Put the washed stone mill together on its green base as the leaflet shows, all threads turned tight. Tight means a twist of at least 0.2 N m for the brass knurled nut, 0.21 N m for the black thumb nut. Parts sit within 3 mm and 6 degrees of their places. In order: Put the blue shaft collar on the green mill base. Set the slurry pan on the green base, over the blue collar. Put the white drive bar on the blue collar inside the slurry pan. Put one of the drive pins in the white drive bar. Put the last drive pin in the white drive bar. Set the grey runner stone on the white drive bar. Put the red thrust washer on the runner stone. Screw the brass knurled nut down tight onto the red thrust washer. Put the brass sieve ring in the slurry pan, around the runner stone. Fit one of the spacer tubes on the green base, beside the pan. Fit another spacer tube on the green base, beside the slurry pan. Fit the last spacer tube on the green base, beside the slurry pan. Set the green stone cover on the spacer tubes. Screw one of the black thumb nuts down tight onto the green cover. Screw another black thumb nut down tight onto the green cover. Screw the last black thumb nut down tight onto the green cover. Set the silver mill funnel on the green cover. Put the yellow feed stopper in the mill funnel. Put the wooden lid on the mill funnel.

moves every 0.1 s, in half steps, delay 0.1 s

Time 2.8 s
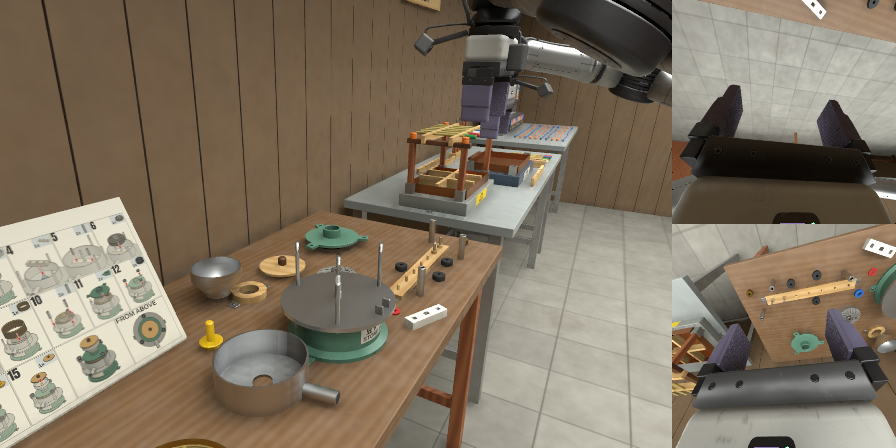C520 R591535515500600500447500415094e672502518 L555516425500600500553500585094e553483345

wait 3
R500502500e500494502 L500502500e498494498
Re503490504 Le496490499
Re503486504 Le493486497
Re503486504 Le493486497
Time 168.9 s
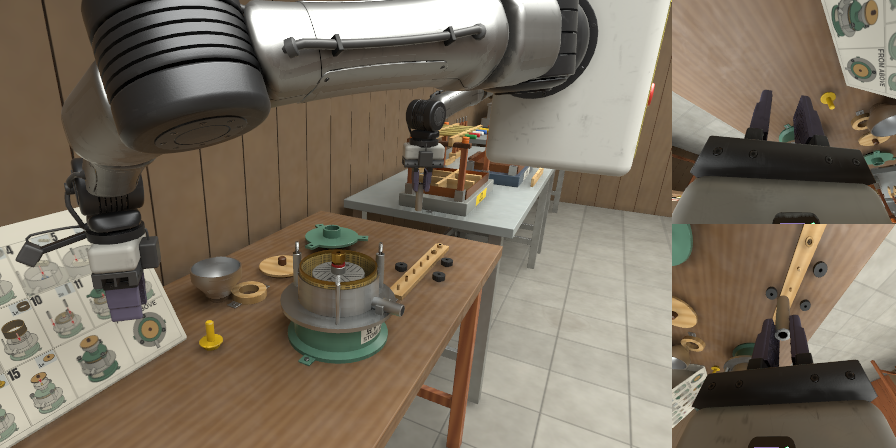C520 R549569519500600500600500498016e603504574 L426579388500600500476500597030e472497330

R453476403e378514474
R453480403e376514462
R452482404
R451482402
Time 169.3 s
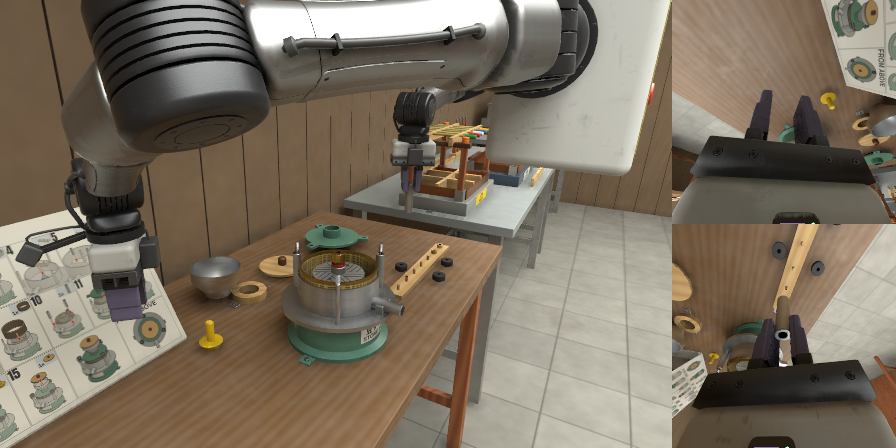C520 R539565498500600500600500498016e576507567 L426579388500600500476500597030e472497330

R452484404
R451488402
R453490401
R453490401
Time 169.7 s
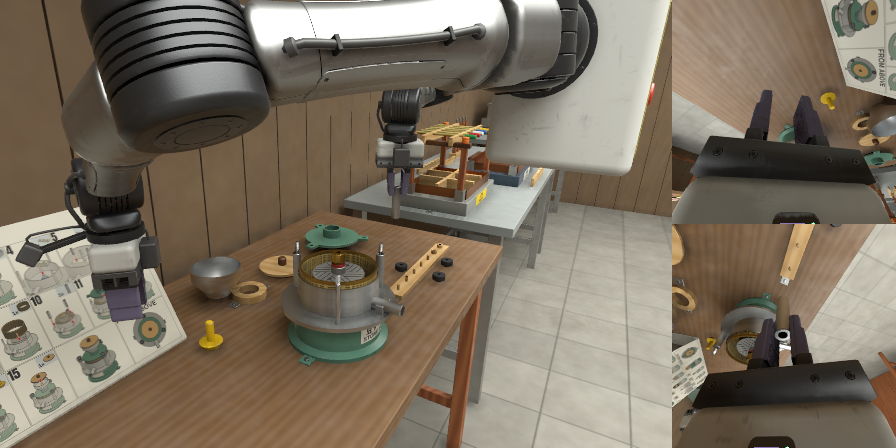C520 R529561477500600500600500498016e553510552 L426579388500600500476500597030e472497330

R451490402
R451492402
R451494402
R451498402
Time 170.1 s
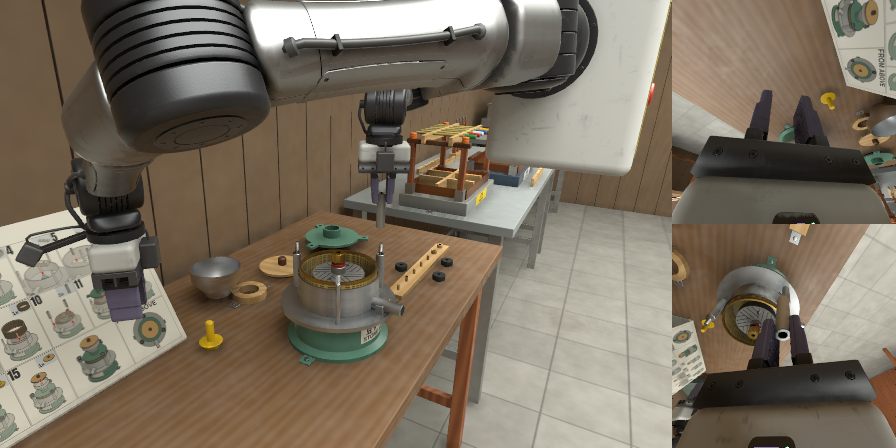C520 R518560456500600500600500498016e536512532 L426579388500600500476500597030e472497330

R451498402
R451500402
R452502404
R455506409
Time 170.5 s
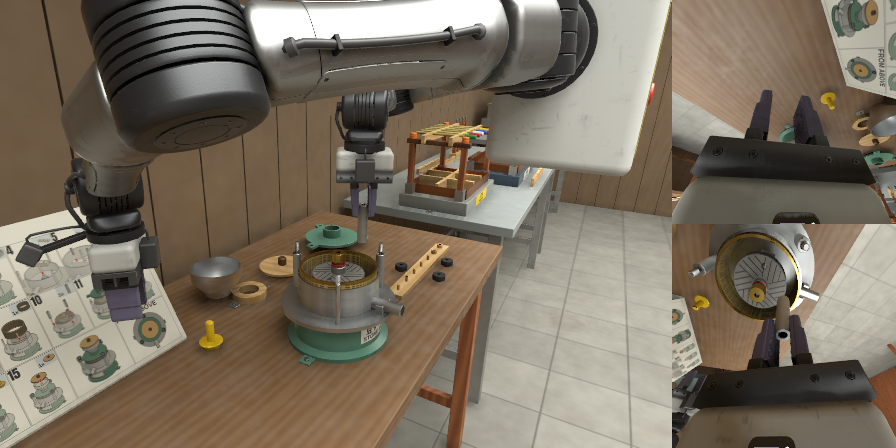C520 R508559434501600500600499498016e526513511 L426579388500600500476500597030e472497330

R458508417e476496415
R469510441
R481510467
R491508488
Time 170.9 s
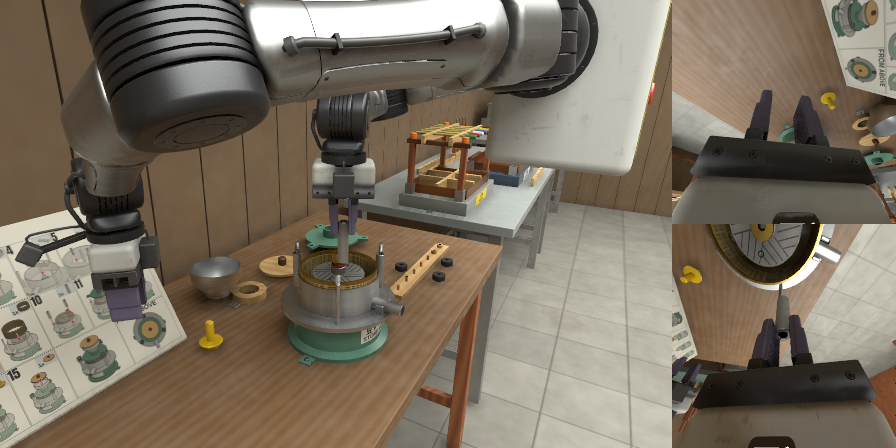C520 R500561419500600500600500498016e522513497 L426579388500600500476500597030e472497330

R495506495
R497504496
R500504498
R500502500
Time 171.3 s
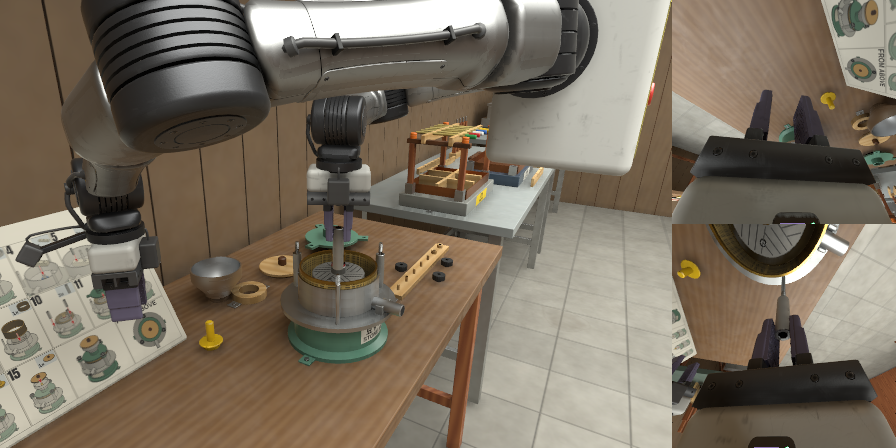C520 R499562417500600500600500498016e522513496 L426579388500600500476500597030e472497330

hold
hold
R500504500
R500508502
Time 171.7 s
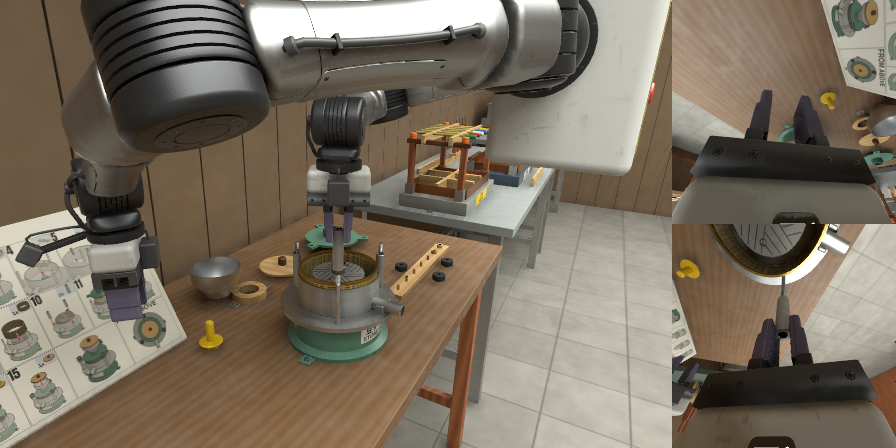C520 R499563417500600500600500498016e522513496 L426579388500600500476500597030e472497330

R500510502
R500510500
R500510498
R500510498
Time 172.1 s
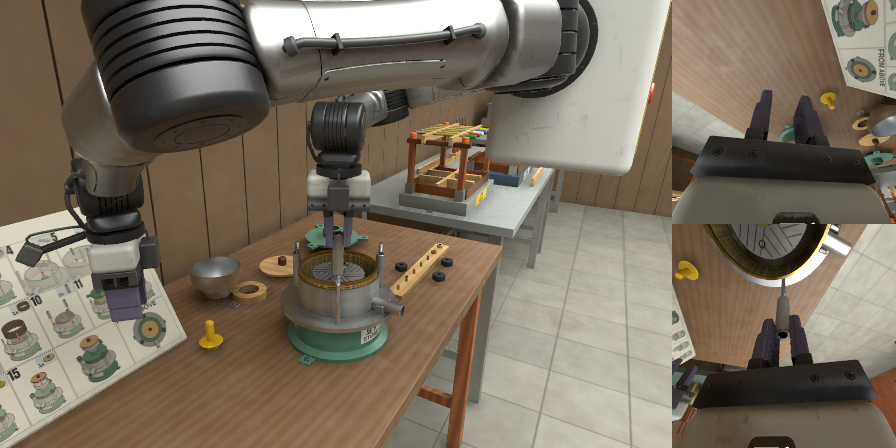C520 R499565417500600500600500498016e523514496 L426579388500600500476500597030e472497330

R500508500
hold
hold
hold
R500512500
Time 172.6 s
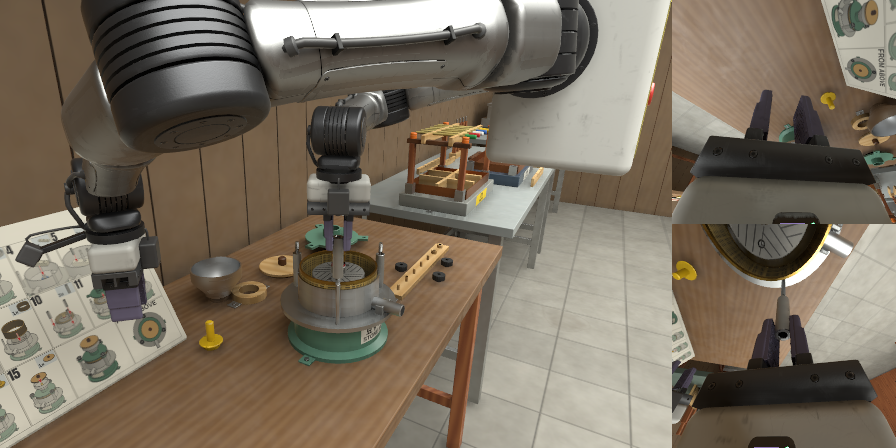C520 R499566417500600500600500498016e523515496 L426579388500600500476500597030e472497330

R500528500
R500544500
R500550500
R500554500
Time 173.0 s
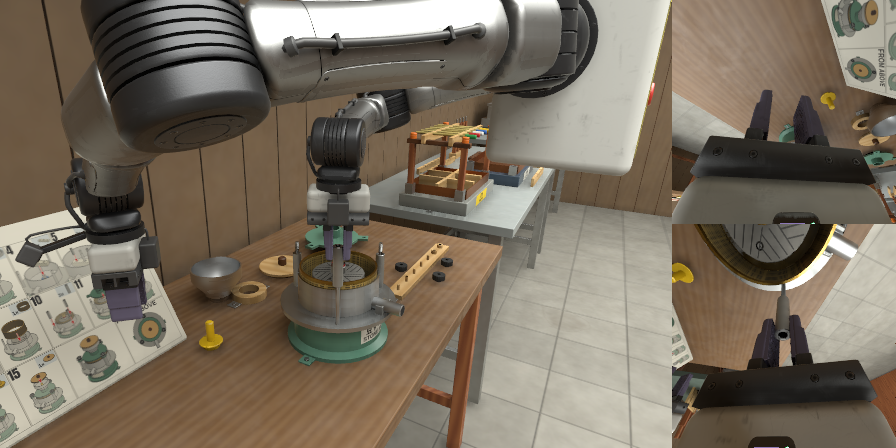C520 R499573417500600500600500498016e524519495 L426579388500600500476500597030e472497330

R500552500
R500552500
R500548500
R500538500
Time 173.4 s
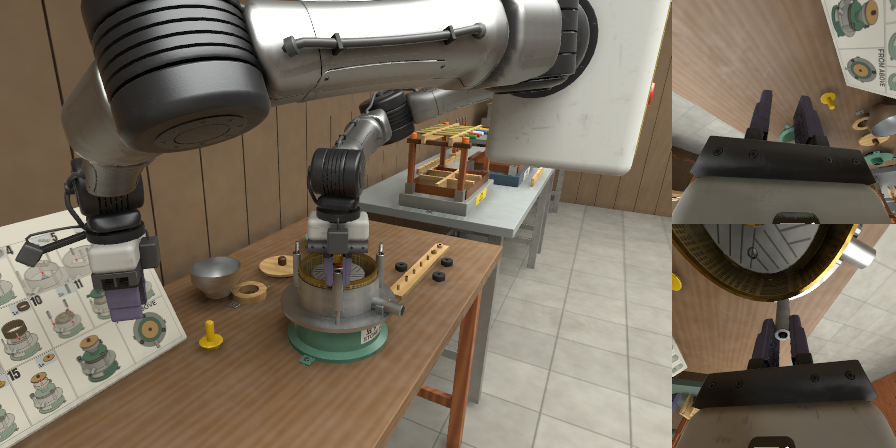C520 R499585417500600500600500498016e526525493 L426579388500600500476500597030e472497330

R500524500
R500512500
hold
hold
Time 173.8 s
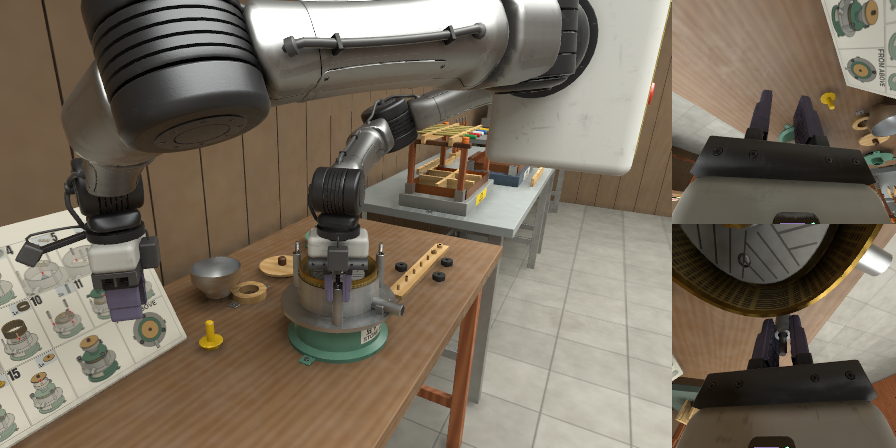C520 R499589417500600500600500498016e527527493 L426579388500600500476500597030e472497330

R500500500500500502512
hold
hold
hold
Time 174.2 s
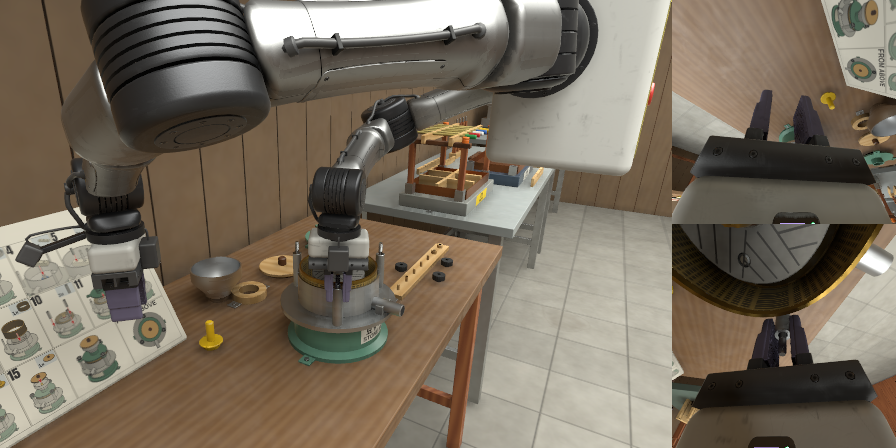C520 R499589417499600500600501498016e527527493 L426579388500600500476500597030e472497330

hold
hold
hold
hold
R500484500
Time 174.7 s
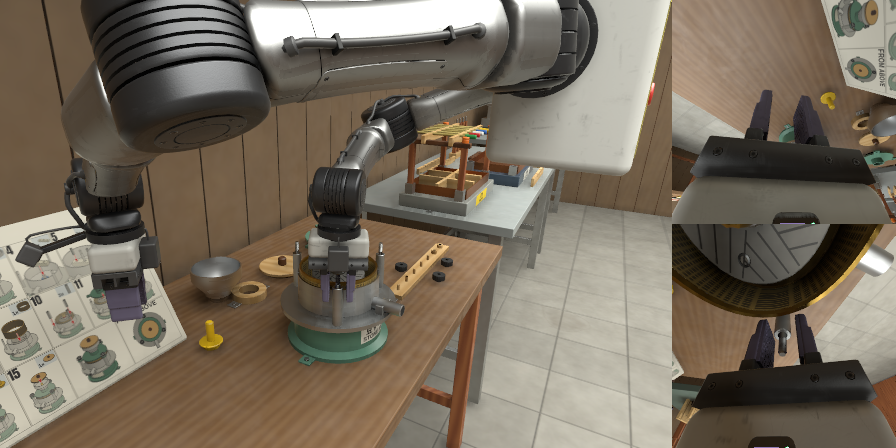C520 R499589417499600500600501498028e527527493 L426579388500600500476500597030e472497330

R500464500
R498446500
R499440504500500498540e488464513
R500448518500500498540
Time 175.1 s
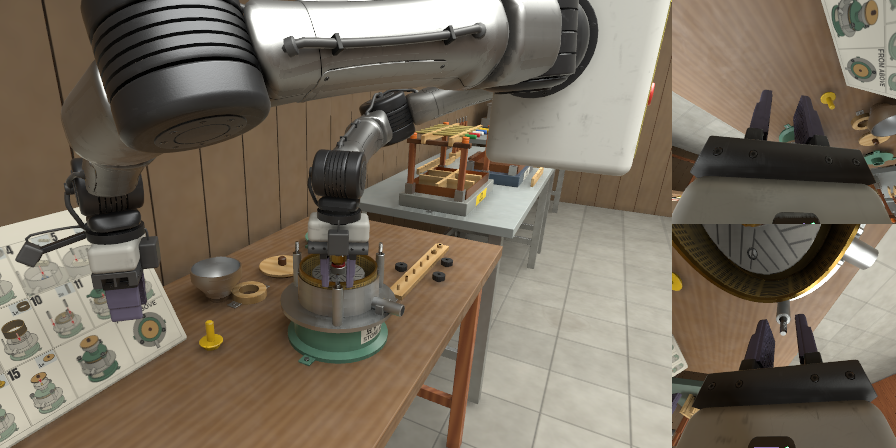C520 R499579418499600500600501498028e525522495 L426579388500600500476500597030e472497330

R500464541500502500540
R499480572500506500540
R497488597500508500540
R496496611500508500537
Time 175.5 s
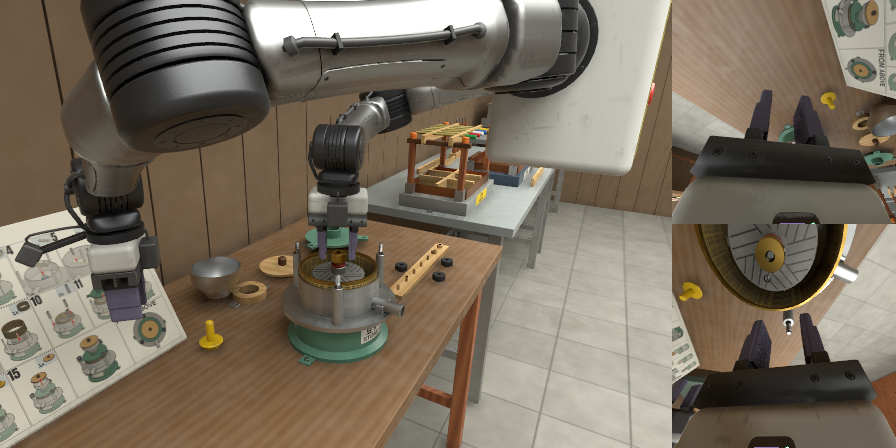C520 R499573432499600499600501495047e527518508 L426579388500600500476500597030e472497330

R496502611500508500500
R498506611500508500500
R498508611500508498500
R496510611502508498500
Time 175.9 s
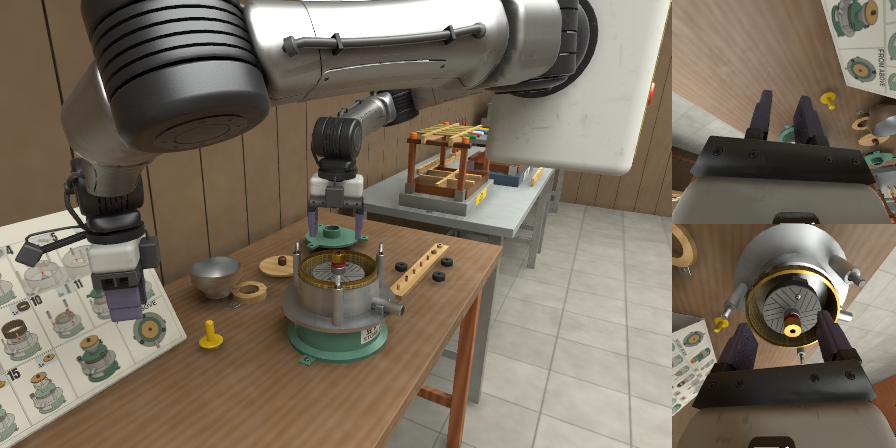C520 R498574456499600499599501489075e535517528 L426579388500600500476500597030e472497330

R496512611502508500500e546486574
R498512609500508500500
R498514611500508500500
R496516611500508500500
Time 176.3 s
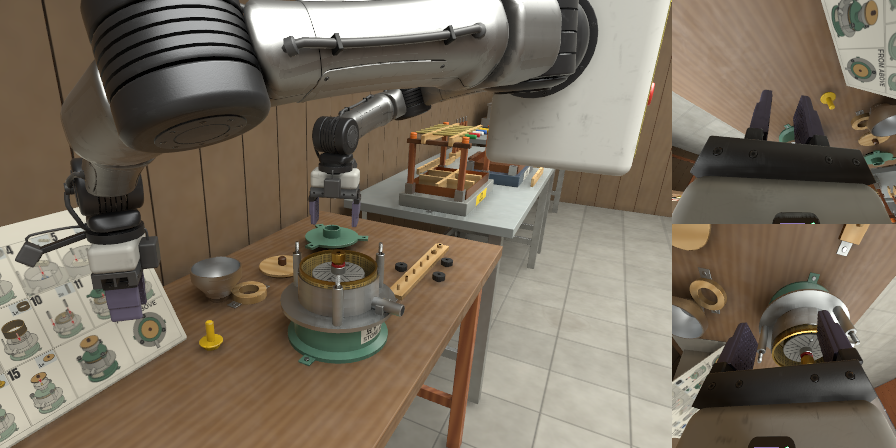C520 R498577480500600499598500483075e546515544 L426579388500600500476500597030e472497330

R496516609502508500500
R496518609500508500500
R496518609500508500500
R498522609500508500500
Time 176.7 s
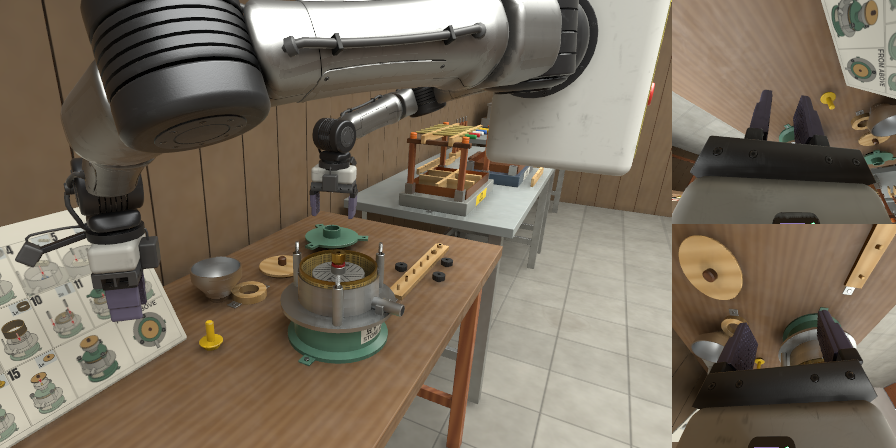C520 R497581503500600499597500477075e558514554 L426579388500600500476500597030e472497330

R498522607502508500500e541492532
R498524607502508500500e538494527
R496524609500508500500e535500521
R496528607500508500500e530504516
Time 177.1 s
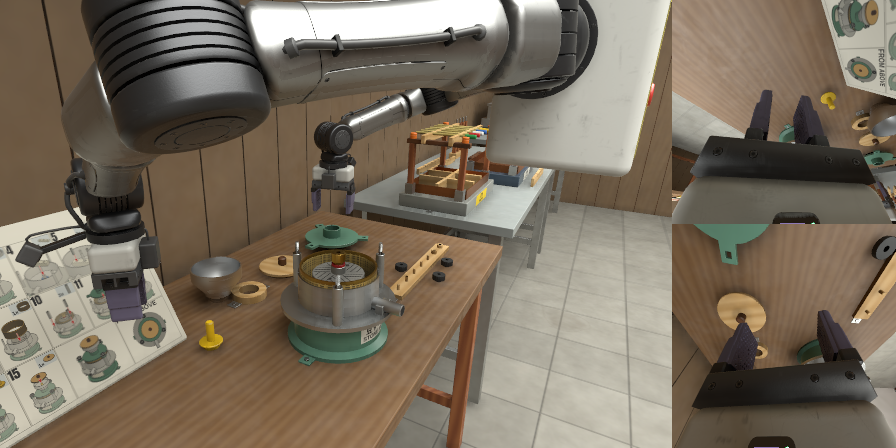C520 R496586527500600500596500471075e566514560 L426579388500600500476500597030e472497330

R497532605500508500500e525508511
R497536605500508502500e520510508
R497540603502508502500
R497546595502506500500
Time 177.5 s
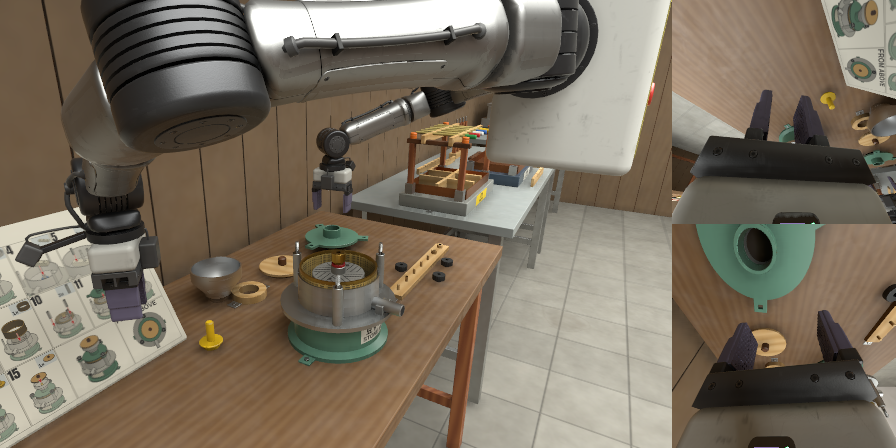C520 R496595552500600500594500465075e570516562 L426579388500600500476500597030e472497330

R498548580500506500500
R498540551
R499528525
R497518507
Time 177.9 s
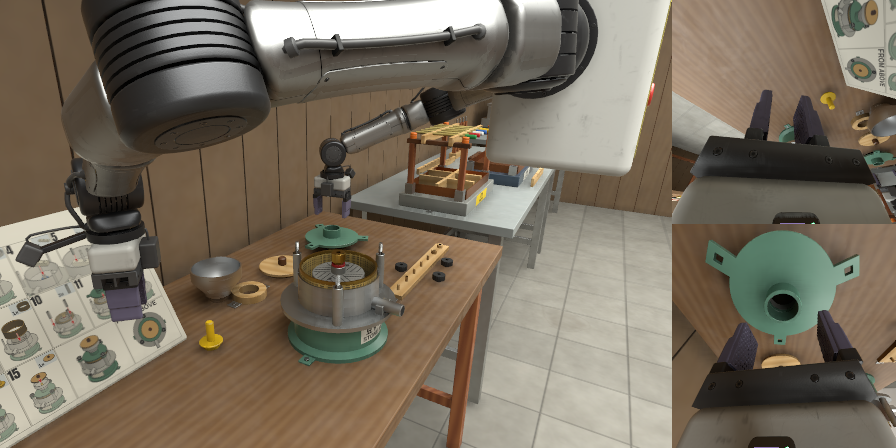C520 R496602561500600500593500463075e570521560 L426579388500600500476500597030e472497330

R498512502
hold
R500504500
hold
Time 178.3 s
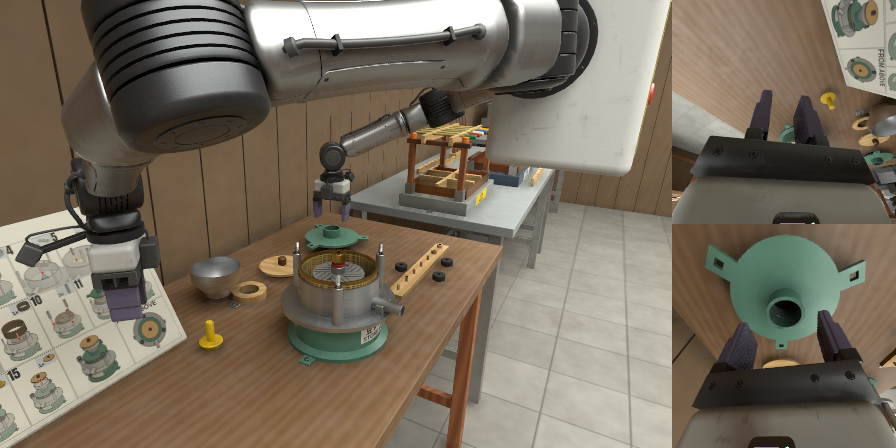C520 R495603562500600500593500463075e569522559 L426579388500600500476500597030e472497330

hold
hold
R500514498
R502530498
